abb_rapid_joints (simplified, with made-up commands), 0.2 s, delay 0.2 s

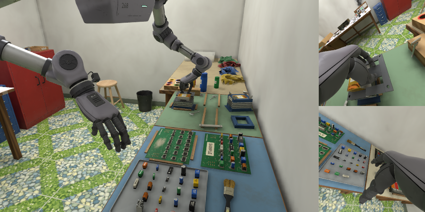R joints -66 53 136 -17 -39 66, 219 -351 1000, 0 0 -100, 100 0 0, 96, tips 15 -12 123, 26 105 124, 5 106 125, -16 106 122, -40 102 103. L joints -32 44 100 60 -99 -147, 96 475 854, -4 3 -100, 89 46 -2, 10, tips 14 -30 123, 22 -64 125, 5 -45 64, -12 -43 56, -28 -40 52. Torso joints 618. Base. Camera 606 -717 1316, -47 79 -40, 86 50 -2
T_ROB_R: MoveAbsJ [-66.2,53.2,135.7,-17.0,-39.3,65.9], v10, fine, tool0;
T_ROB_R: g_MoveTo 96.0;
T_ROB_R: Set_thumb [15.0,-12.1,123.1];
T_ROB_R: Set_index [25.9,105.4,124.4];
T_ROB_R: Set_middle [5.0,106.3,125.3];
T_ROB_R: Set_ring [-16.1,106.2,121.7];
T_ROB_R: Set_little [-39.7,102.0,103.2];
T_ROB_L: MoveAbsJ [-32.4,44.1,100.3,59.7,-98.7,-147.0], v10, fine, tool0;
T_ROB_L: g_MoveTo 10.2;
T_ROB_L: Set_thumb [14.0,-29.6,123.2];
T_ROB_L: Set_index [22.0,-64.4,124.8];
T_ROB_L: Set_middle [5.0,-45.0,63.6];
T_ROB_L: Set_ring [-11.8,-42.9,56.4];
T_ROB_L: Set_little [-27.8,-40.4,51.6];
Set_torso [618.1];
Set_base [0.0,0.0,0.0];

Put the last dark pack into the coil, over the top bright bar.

T_ROB_R: MoveAbsJ [-66.0,52.9,135.7,-16.7,-39.3,65.3], v10, fine, tool0;
T_ROB_R: Set_thumb [15.0,-12.0,123.1];
T_ROB_L: MoveAbsJ [-31.2,42.3,100.0,58.1,-99.8,-147.0], v50, fine, tool0;
T_ROB_L: g_MoveTo 0.0;
T_ROB_L: Set_thumb [17.4,-51.6,115.1];
T_ROB_L: Set_index [20.1,-41.7,114.9];
T_ROB_L: Set_middle [5.0,-45.0,63.5];
T_ROB_L: Set_ring [-11.7,-43.0,56.3];
T_ROB_L: Set_little [-27.6,-40.5,51.5];
Set_base [-0.2,0.0,0.0];
